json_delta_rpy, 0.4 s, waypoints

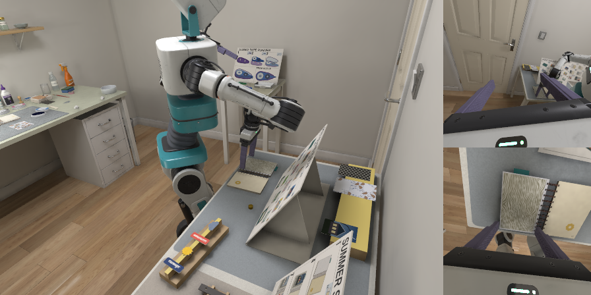R 248 -125 31, -10 9 -99, -66 -75 0, 102. L 314 314 416, 55 -76 -36, -66 -65 37, 128. Base. Camera -113 -1149 704, 20 85 -49, 96 -26 -6

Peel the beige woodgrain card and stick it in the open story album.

{"right": {"position": {"x": 7.7, "y": -7.4, "z": 2.3}, "rotation": {"roll": -5.1, "pitch": -5.7, "yaw": 0.2}, "grip": 0.49}, "left": {"position": {"x": 0.3, "y": 0.0, "z": -0.3}}, "base": {"forward": -0.1, "left": 0.0, "turn_left": 0.0}}
